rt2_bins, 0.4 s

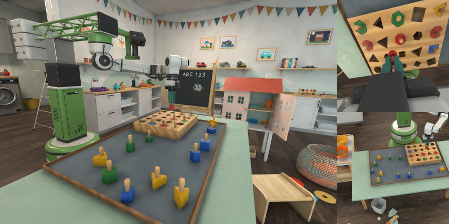R 785 90 895, 1 0 -100, 0 -100 0, 12. Base. Camera 1152 -730 1050, -41 88 -24, 90 43 3

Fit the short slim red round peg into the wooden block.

0 67 106 119 128 128 128 254 128 128 128
